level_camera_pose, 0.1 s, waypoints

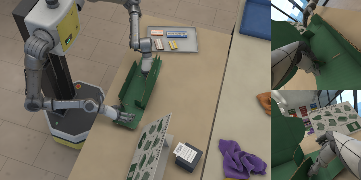R -38 1655 938, 75 53 39, 58 -25 -78, 104, tips 9 -11 133, 25 113 134, 6 112 135, -12 113 131. L 100 1678 1215, 28 96 -6, 20 0 98, 0, tips 17 -35 120, 21 -50 119, 7 -49 66, -11 -47 60. Base. Camera 1713, 1 83 55, 100 -1 0
R491914484575553539558475422104t500500500i500500500m500500500r500500500 L525920554528596494520500598000t500500500i500500500m500500500r500500500 B500500500

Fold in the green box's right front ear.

R497913488575554538558473423104t500503501r501501500 L525924555527596494520500598000t502474491i504518487m500502504r500501500
